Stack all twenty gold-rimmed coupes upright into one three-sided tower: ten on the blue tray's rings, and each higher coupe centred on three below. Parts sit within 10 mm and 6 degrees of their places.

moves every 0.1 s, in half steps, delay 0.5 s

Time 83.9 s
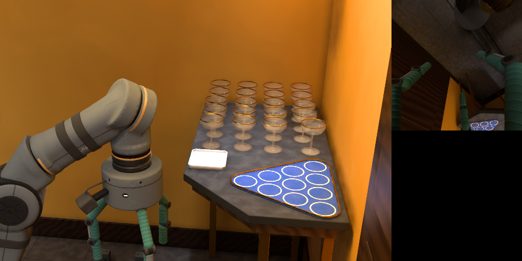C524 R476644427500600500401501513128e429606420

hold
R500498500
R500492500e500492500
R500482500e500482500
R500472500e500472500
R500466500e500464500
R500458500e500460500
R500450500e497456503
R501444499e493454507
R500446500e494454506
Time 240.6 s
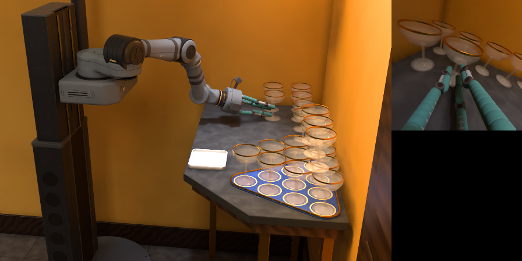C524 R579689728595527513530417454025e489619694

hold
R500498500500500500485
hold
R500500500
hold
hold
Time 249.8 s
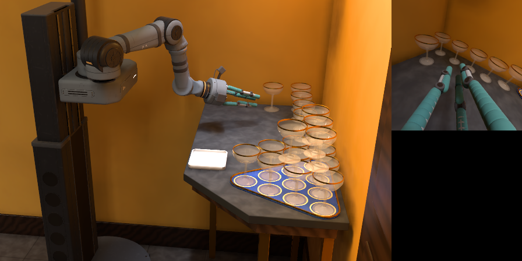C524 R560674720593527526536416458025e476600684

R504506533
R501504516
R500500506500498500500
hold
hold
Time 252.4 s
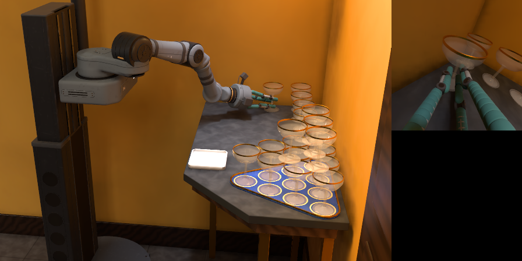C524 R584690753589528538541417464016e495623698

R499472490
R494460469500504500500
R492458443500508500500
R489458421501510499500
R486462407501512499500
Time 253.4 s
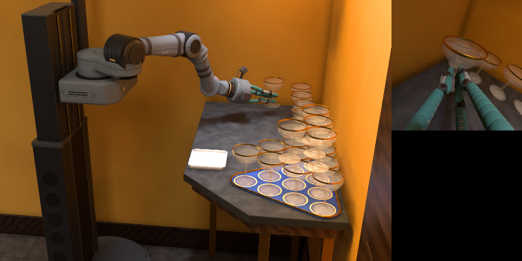C524 R581678737591527531539417460015e491610689

R485474397500514497500e490464459
R485476397499514499500e489466458
R485476397500514500500
R485474397500514500500
R485474397500514500500
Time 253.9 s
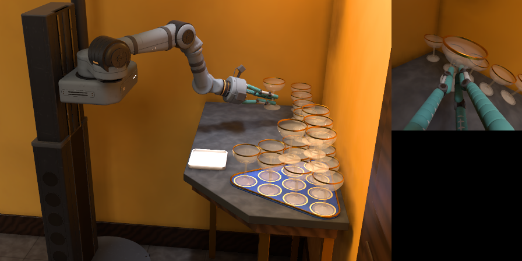C524 R577670709594528520534417456015e486598676

R486476398499512499500
R486476395500514500500
R486476395501514499500
R486476395501514499500
R487478397499514499500
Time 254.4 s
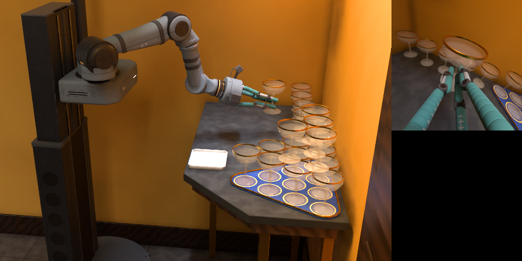C524 R572664681596528508528417452015e482589664

R487478397500514500500
R490478397500514500500
R492480395500514500500
R496484394500514500500
R500488395500512500500
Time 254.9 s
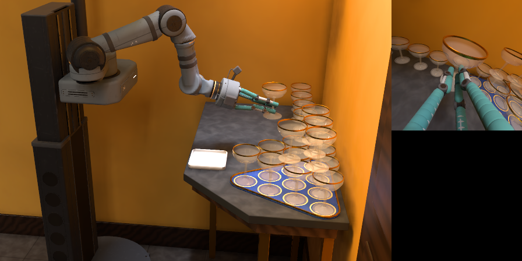C524 R569657653596527497522417449015e479582650

R506490398499512499500
R510492402500512500500
R511496415500510500500
R513498431500508500500
R511500452500506500500
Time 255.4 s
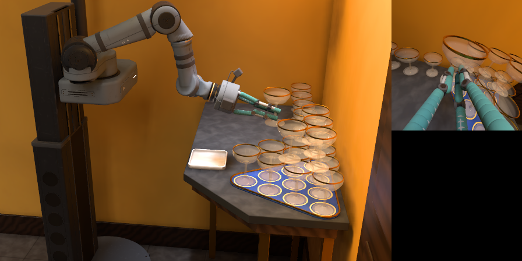C524 R567653625595528485516417447015e477577634

R509498469500504500500
R506498486
R501498496
hold
hold
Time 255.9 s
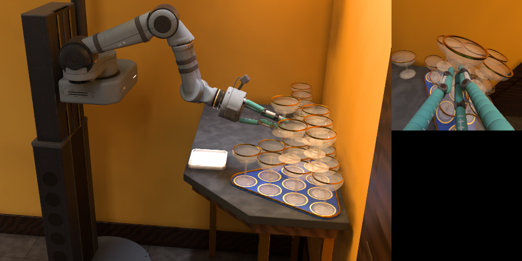C524 R570652604593528477511417446015e477578623

hold
R507506499
R514514497
R516524499
R510530499
R504528499
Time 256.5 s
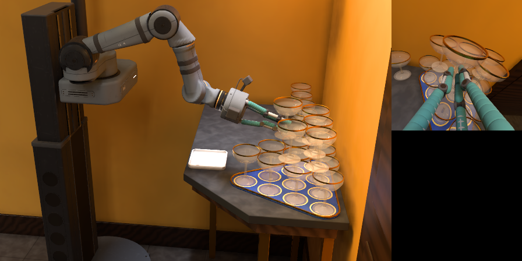C524 R571652602593528476511417446015e478578622

R501524499
R500518500
R500512500
hold
hold
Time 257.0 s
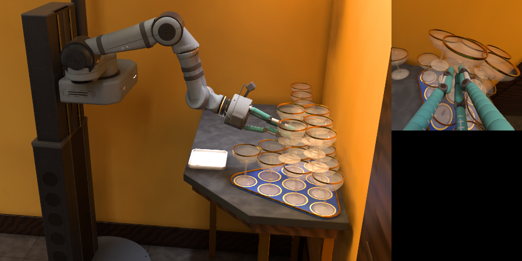C524 R574658601593528476511417446015e481584621

R499502501500502500510
hold
hold
hold
hold
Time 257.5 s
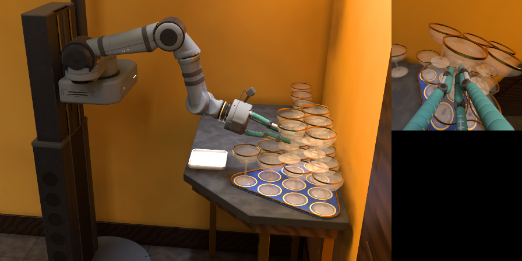C524 R574661601593528476511417446015e482586621

hold
R483496503
R463492508
R441486517
R426484525500498500500
R436484541500496500500
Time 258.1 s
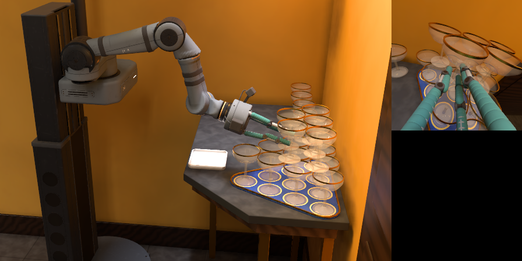C524 R574661602593527476510417446025e482587622

R458492557500496500500
R486504582500494500500
R510514600500490500500
R525524607500488500500
R531532605500488500500
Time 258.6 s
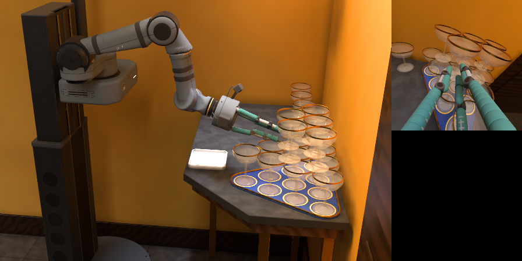C524 R560658606593528476511417446025e474581625

R535538600500490500500
R538540598500490500500
R540540599500488500500
R541538598500488500500
R540538596500488500500
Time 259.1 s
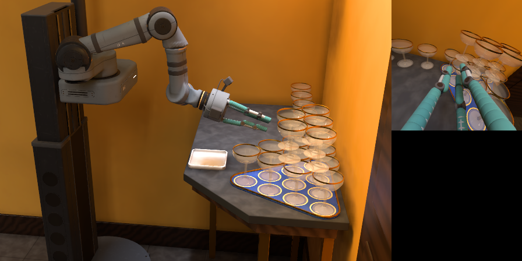C524 R560661630595527484515417447025e477585641

R538536592500490500500
R532532578500490500500
R527526564500492500500
R518518544501494501500
R513510530
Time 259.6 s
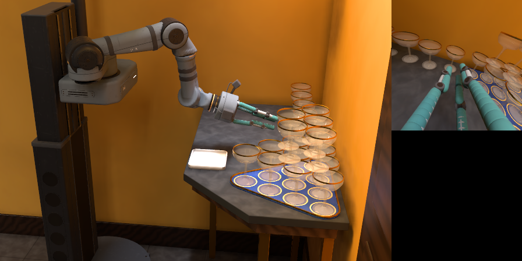C524 R571672657596527494520417448025e483597656

R506506514499498501500
hold
hold
hold
hold
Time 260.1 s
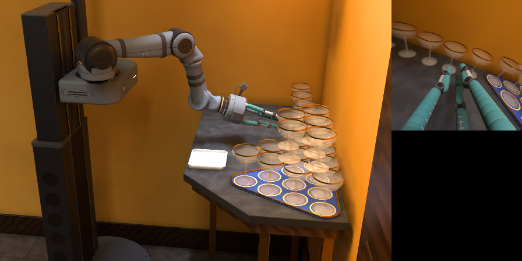C524 R578679675596527500524417450025e487605664

R516506499
R533516501
R551526503
R564532504
R564532501
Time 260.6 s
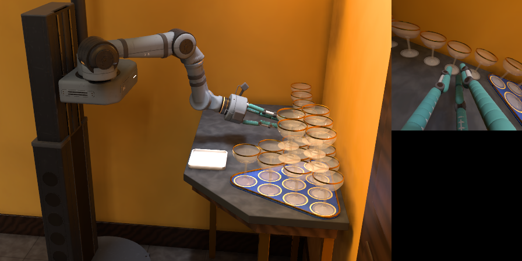C524 R578679676596528501524417450025e487605664

R558528501
R548520500
R540514500
R530510501
R520506500
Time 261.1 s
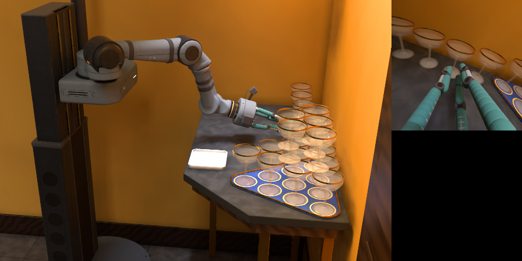C524 R590685676596527500524417450025e496614663

R508502500
R503498500
hold
R500500500
R500500500500500500485
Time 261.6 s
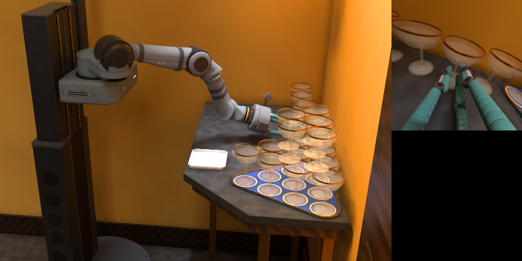C524 R602690676596528501524417451025e501620663

hold
hold
hold
hold
hold
R500498500
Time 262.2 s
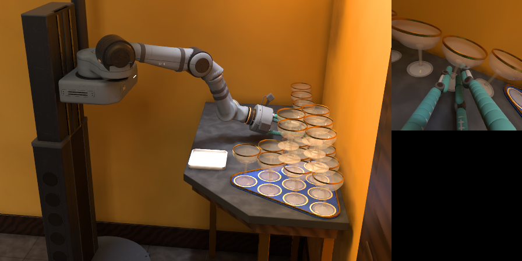C524 R602690676596528501524417451023e502620663

R499486499
R494470497
R476450490
R456438482
R439438465
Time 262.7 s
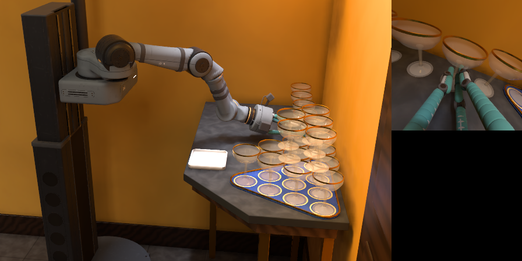C524 R602689676596528501524417451015e502620662

R431442450501502499500
R429452438501504499500
R429458429
R432462424500504500500e463444458
R434462422500504500500
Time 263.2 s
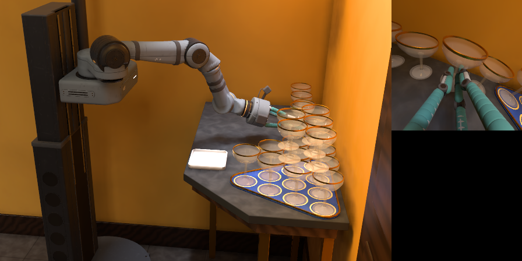C524 R595678673596528501525417451015e495606659

R435464421500504500500
R436466419500504500500
R436466417500504500500
R439468417499504499500e466460446
R441470415499504499500e475464443
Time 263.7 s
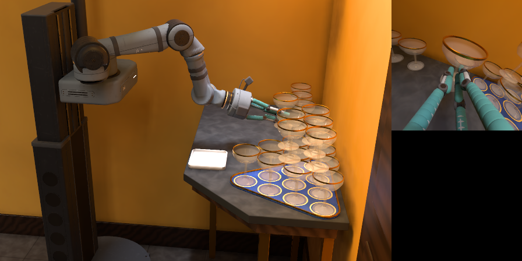C524 R574665653596528498523417449015e483590648

R442472411501506499500e476468439
R448476405501506499500e482470431
R453480402500506500500
R470486400
R485494400500504500500
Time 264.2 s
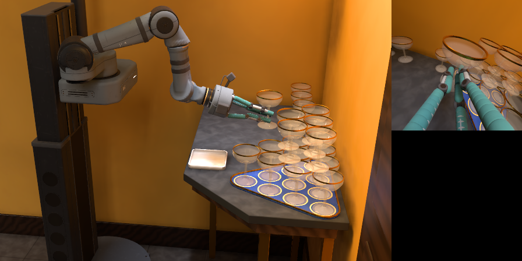C524 R559657634596528495521417449015e473578634

R500498412500504500500
R511500429500504500500
R517500452
R513500470
R507498484500502500500
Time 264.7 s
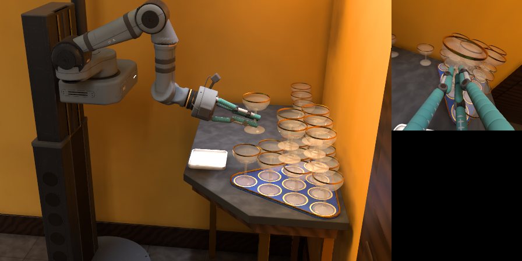C524 R547652608596528491519417448015e467573615

R501498496
Re516498493
hold
Re510500499
hold
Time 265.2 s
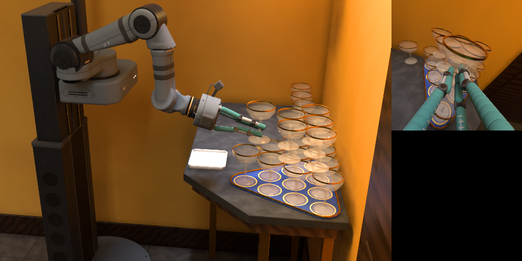C524 R550652593595528489518417447015e467574606

hold
R508506500
R516512499
R516524499
R510530499
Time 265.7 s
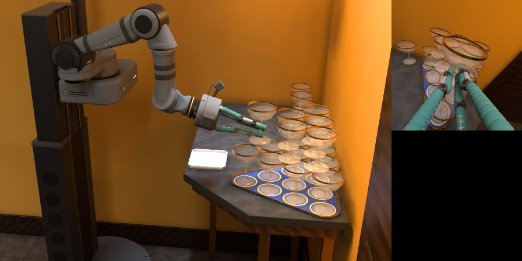C524 R550652593595528488518417447015e469574606

R504528499
R500524500
R499518501
R500512503
hold
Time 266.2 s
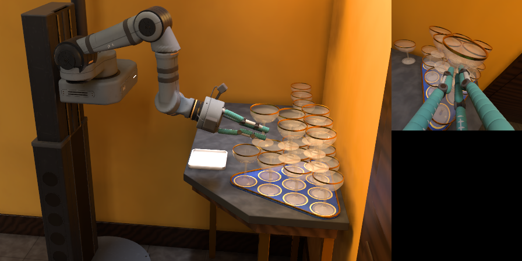C524 R553656593595528488518417447015e472578605

R500502500
hold
hold
R500502500500500500510
hold
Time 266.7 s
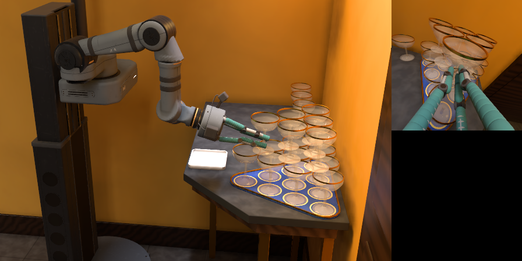C524 R553661593596527488517417448015e473582605

hold
hold
hold
hold
R484496501
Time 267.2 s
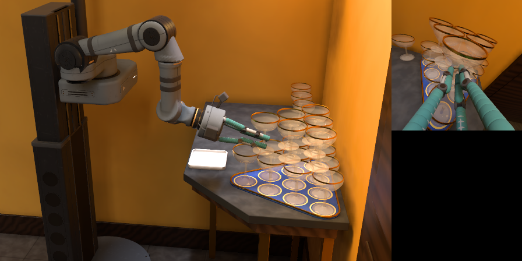C524 R553661593595528488518417448023e474583605

R466492503
R443488506
R431484513
R438486523
R460488537
R491496559
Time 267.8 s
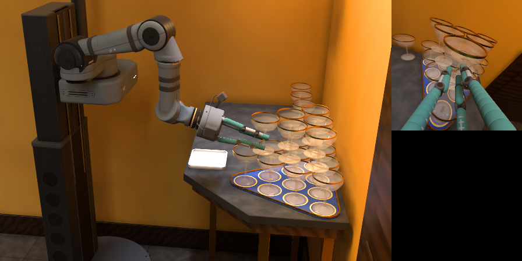C524 R548660593595528488518417447025e472581605

R517500579
R537508591
R547516589
R557526585
R561534578e552532575
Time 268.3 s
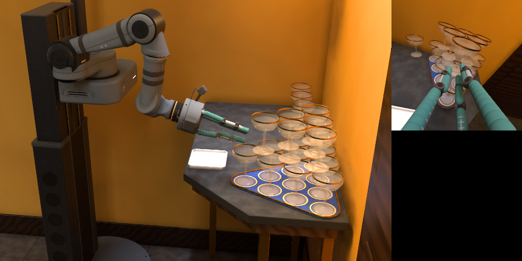C524 R537657602595528488518417447025e466578611

R564536575
R568538571
R568538568
R568538565
R569538561
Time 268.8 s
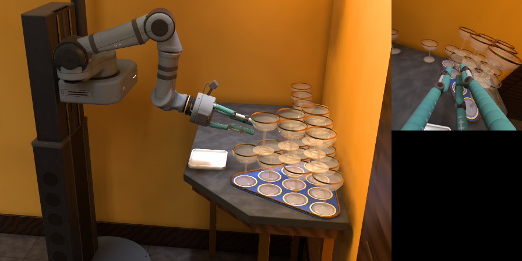C524 R550662625595527489518417447025e477583633

R566536558
R557530551
R545524542
R531516528
R521510518
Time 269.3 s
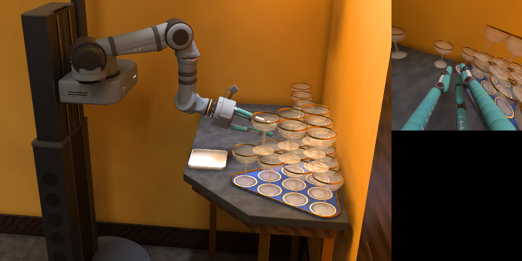C524 R569673643596527488517417447025e488595648

R510504507
hold
R500500497
hold
R501500499
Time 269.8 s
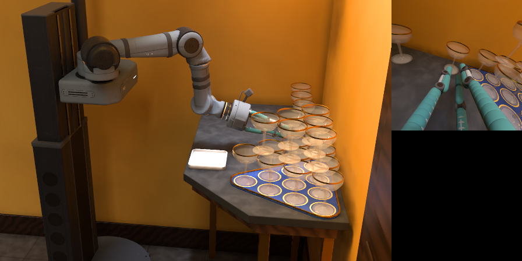C524 R580679653595527488517417447025e494602656

hold
hold
R501498499
hold
hold
hold
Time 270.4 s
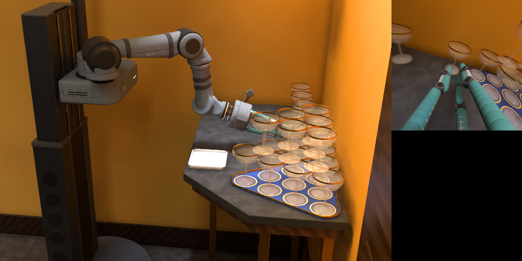C524 R581679653595528488518417447025e494602656

R514508500
R531518497
R551528494
R562536492
R564534493
R558528493
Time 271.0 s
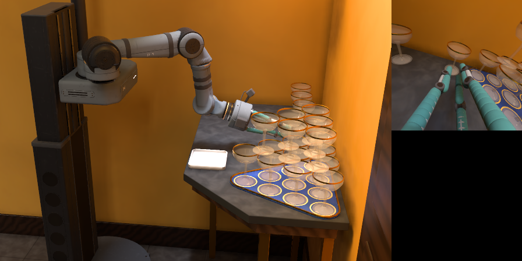C524 R582679653595527488517417447025e495603655

R550520496
R540516497
R528510497
R520506497
hold
